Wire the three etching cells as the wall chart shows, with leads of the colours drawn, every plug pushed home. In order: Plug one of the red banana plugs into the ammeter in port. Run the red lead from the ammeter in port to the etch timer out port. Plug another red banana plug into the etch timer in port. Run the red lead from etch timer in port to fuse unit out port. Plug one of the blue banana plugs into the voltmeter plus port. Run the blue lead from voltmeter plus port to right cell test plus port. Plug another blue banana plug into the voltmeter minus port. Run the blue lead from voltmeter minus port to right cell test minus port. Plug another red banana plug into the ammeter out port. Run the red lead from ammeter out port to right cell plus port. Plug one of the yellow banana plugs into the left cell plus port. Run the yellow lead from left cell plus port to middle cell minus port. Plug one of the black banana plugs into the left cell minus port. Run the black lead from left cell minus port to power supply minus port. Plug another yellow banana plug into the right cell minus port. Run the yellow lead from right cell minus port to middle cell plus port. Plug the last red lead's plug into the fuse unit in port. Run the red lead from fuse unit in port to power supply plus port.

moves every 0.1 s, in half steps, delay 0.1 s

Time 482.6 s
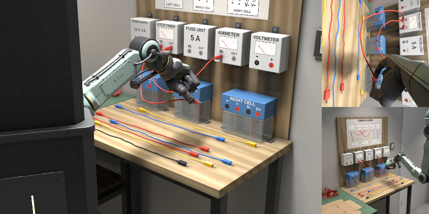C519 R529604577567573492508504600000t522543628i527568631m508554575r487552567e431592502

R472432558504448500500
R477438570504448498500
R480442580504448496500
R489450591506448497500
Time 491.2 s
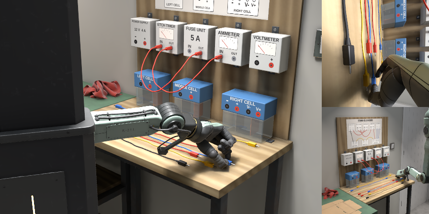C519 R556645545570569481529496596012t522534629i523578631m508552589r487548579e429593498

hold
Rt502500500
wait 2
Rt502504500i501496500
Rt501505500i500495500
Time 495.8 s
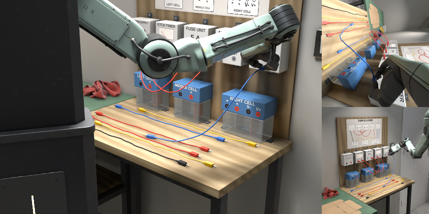C519 R585580580549568555425500566000t524542628i524568630m508554575r486552566e500556513

hold
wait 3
R500500502
R504500504500498502500
R506498505498496502500
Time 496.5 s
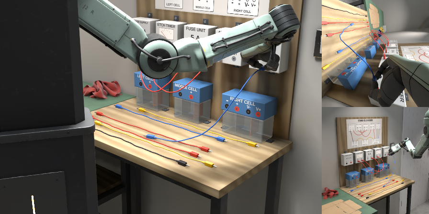C519 R585580580549568555425500566000t524542628i524568630m508554576r486552567e500556513

R505498507498496502500
R503498506498496502500
R503500506498496502500
R503498506498496502500
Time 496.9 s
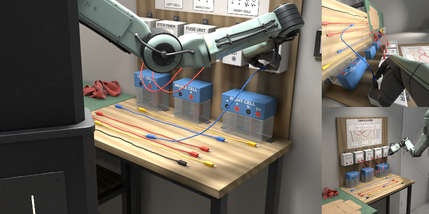C519 R586580582546569556423500564000t524542628i524568630m508554576r486552567e503552514

R503498506
R505500507
R505500507
R506498505
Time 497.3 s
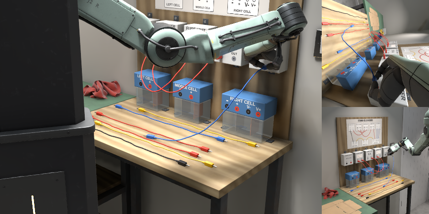C519 R587580583544570556422500562000t524542628i524568630m508554576r486552567e505549516

R504500504
R504500504
R505498507
R505498507
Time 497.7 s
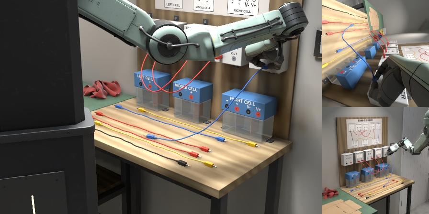C519 R588580584544570556422500562000t524542628i524568630m508554576r486552567e506548516

R507500507t500510495i501492497
R505500507t500512494i502490495
R505500507t500513493i502489494
Rt500515493i503487493
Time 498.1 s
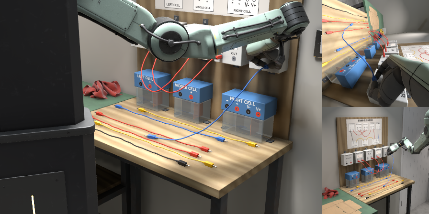C519 R589579585544570556422500562000t525542628i524569631m508554576r486552567e507546517

Rt500516491i503485491
Rt501517491i503484491
Rt501517491
hold
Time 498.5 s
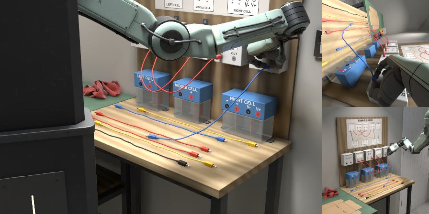C519 R589579585544570556422500562000t524543628i528568631m508554576r486552567e507545517

hold
hold
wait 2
R502500504t501520489i504481488
R503500506t502525484i505476483
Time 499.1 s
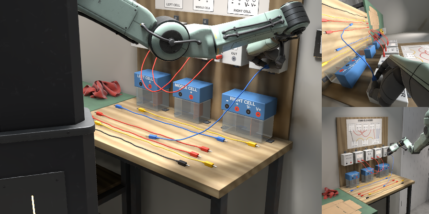C519 R589579585544570556422500562000t524543628i524569631m508554576r486552567e507546517

R505500509t502526484
R507500511t502527483i505474482
R509502513
R511502515
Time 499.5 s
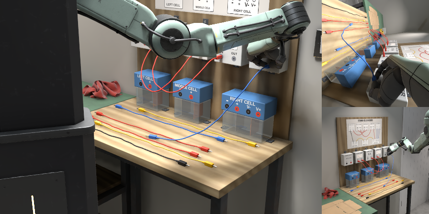C519 R589579586544570556422500562000t524543628i525569631m508554576r486552567e508545517

R511502515498500500500
hold
Ri505473481
R511502513500500500500
hold
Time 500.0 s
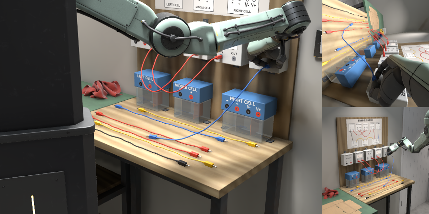C519 R590579586544571556422500562000t524543628i525569631m508554576r486552567e508544518

hold
R505500507t502521488i504479486
R500500500t500507497i501492496
R498500498498500504500t500499500i501500500
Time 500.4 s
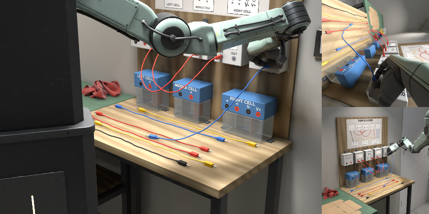C519 R589579586544570556422500562000t524543628i525569631m508554576r486552567e508544517

R494502495493502505500i500501500
R489502489487504509500t500499500
R485504486485504513500i500501500
R485504486483504514500t500497499i500503499
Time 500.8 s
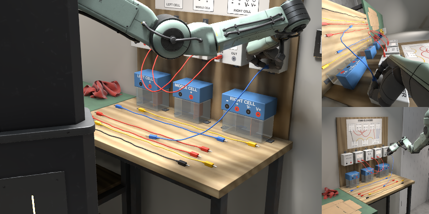C519 R588580585542575551422500563002t524541628i525570632m508554576r486552567e508544518

R485506486483504514500t500495500i500506499m500499504r500498503
R489504489487504511500t499495500i499505499m500498508r501497507
R493502493491502507500t499499501i499502500m500498509r501497508
R494500497495500506500t499501501m500500507r500499507
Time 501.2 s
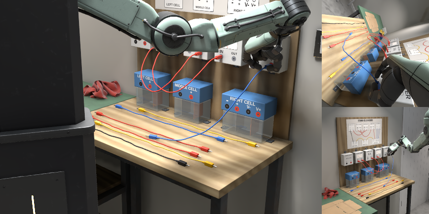C519 R585582581536584541425500566008t524537628i525575630m508553580r486550571e509543519

Rm500501505r500500505
Rm500501504r500500503
Rt499500500
Rt499501500i500498500r500500501
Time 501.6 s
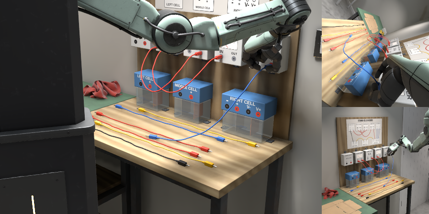C519 R584582581534586539425499566007t523538629i524575631m508553589r487549579e509542519

Rt499504500i500495500
Rt500504500i500495500
Rt500504500i500495500
Ri500495500
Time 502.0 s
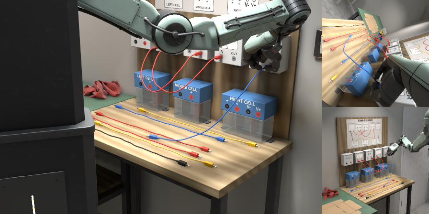C519 R584582581534586539425499566002t522541629i524571631m508553589r487549580e509542519

Rt500503500i501495500
Rt500504500i501495500
Rt500504500i500496500
R500500500t500499499i500495499
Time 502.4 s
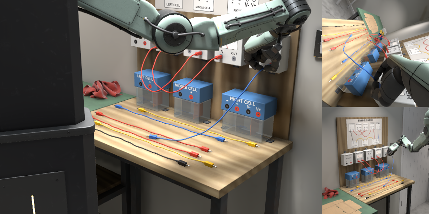C519 R584582581534586539425499566000t522544629i525565631m508553589r487549580e509542519

R504500504t501504497i501495497
R505500507t502515492i503487492m500500497r500500497
R507498509t503523487i504481486m500500496r500500496
R511498513t504528482i506476482m500500496
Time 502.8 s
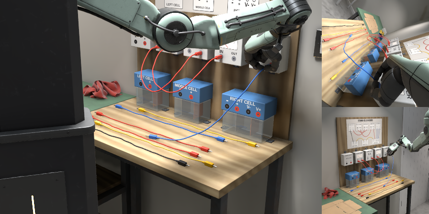C519 R585582581533586539425499566000t523545628i525563630m508553588r487549579e510541520

R513498515m500500496r500500497
R514500517498500498500m500500496r500500497
R516500522t503526484m500500496r500500497
R516498520m500500496r500501497
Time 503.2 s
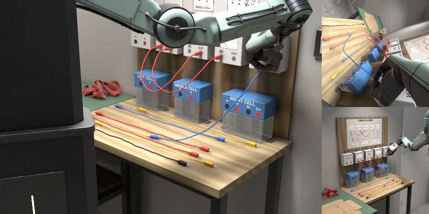C519 R586582582534586539425500566000t523546627i525562629m508553582r487549574e511538520

R516496518
Rm500500497r500501497
Rm500501497r500501497
hold
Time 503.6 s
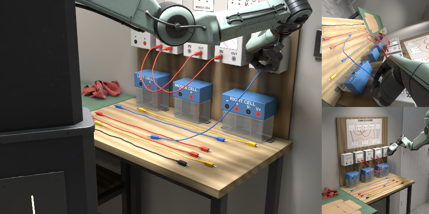C519 R586582582534586539425500566000t523546627i525563629m508553578r487550570e511537521

Ri505477484m500501498r500501498
R514498517m500500499
R509498511t502518490i503485490m500499503r500500502
R505498507t500503498i500500498m500498509r500498507
R504500504t499492502i498512502m499499508r500497509
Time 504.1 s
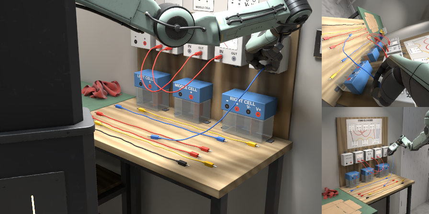C519 R586582582534585539425500566000t524546627i526563629m508554577r487551568e511539521

R496498500t499490502i498514502m499500507r500498508
R479490488498504504500t499489502i498513502m500500506r500500505
R460486476497510508500t499494501i499504501m500499504
R442496474497518514500t500499500m500500502
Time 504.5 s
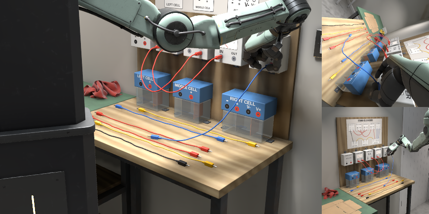C519 R584581581534586538425500567009t523537628i524577630m508552587r487548578e509542520

R432510479496524520500i500498500r500500501
R425522485494528523500t500502500m500501501
R417534490493534527500
R412548495493540531500
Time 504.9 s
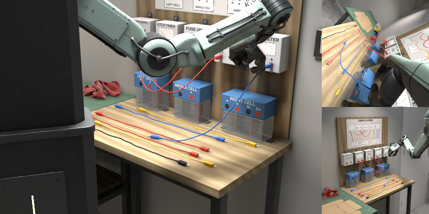C519 R570582576529591529439494579009t523536629i523577631m508552589r487549580e498558517

R414558499492540535500
R421564506492540537500
R426572517492538537500
R431578523492538535500
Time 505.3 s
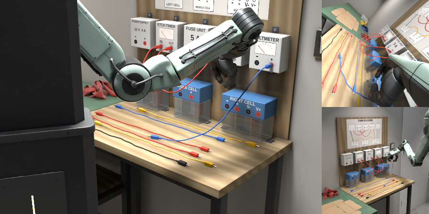C519 R551595575511598517468487594009t522537629i523577631m508553590r487549580e482572514

R431580523492540535500
R427582523494540536500
R425580525495538534500
R427578527493536531500
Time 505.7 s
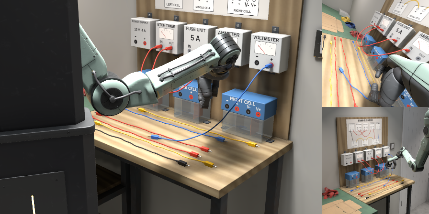C519 R534613580488599512502488599009t522537629i523577631m508553590r487549580e468581513

R427574529493532527500
R431568529496528522500
R439556524496520516500
R448544519497514512500
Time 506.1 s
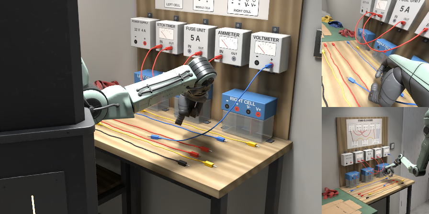C519 R517629587470595512528497596009t522537629i523577631m508553590r487549580e454587511

R461534512499508506500
R475524508500504502500
R487510505
R496502502
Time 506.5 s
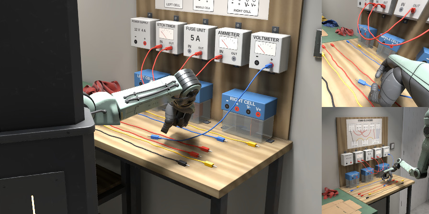C519 R508637590465593513535500594009t522537629i523577631m508553590r487549580e447589510

hold
hold
R481506506502500500500
R460516514
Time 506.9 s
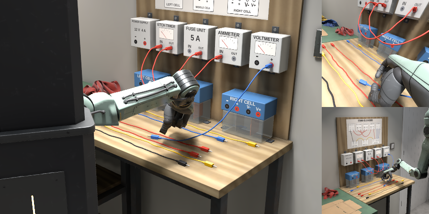C519 R507637590466593513535500594009t522537629i523577631m508553590r487549580e446589510

R454526516
R465532513500502502500
R479534506
R494526503502500500500
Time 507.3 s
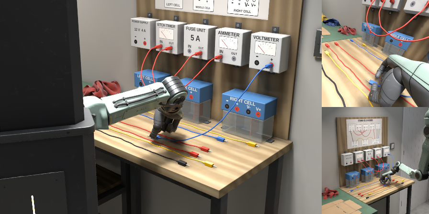C519 R499643593465593513536500593009t522537629i523577631m508553590r487549580e441591508

R500514500
hold
hold
hold
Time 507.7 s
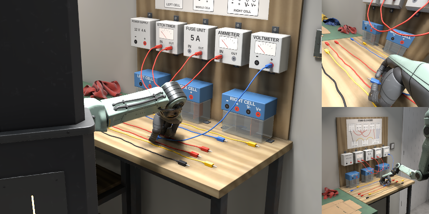C519 R498646593465593514536499593009t522537629i523577631m508553590r487549580e440591508

Rt500502500i501496500
Rt500503500i501495500
Rt500503500i501495500
Rt500502500i500495500
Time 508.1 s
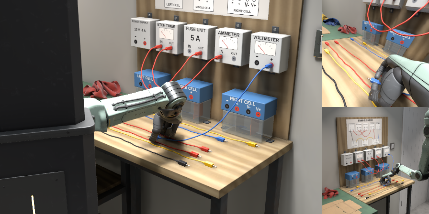C519 R498646593465593514536499593005t522539629i524573631m508553590r487549580e440591508

Rt500502500i500495500
Rt500503500i501495500
Rt500501499i501497499
Rt501508495i502492494m500500497r500500497
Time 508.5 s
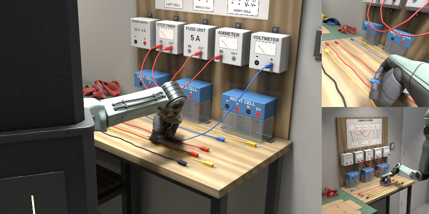C519 R498646593465593514536499593001t522540629i525568631m508553590r487549580e440591508

Rt502515492i503486491m500499496r500500496
Rt502517491i503485490m500500496
R500496500t502517492i499484490m500500496r500500497
R500490500i498484490m500500496r500500497
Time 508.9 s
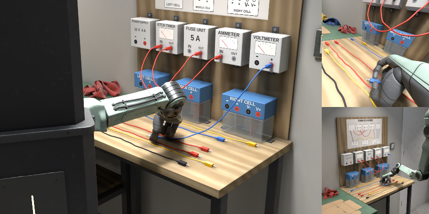C519 R498646593465593514536499593000t522542628i531567630m508552586r487549576e440591508

R506474499498504500500m500500496r500500497
R517450494498514502500m500500496r500501497
R533438487496528502500t504517491m500500496r500501497
R550440481492540503500
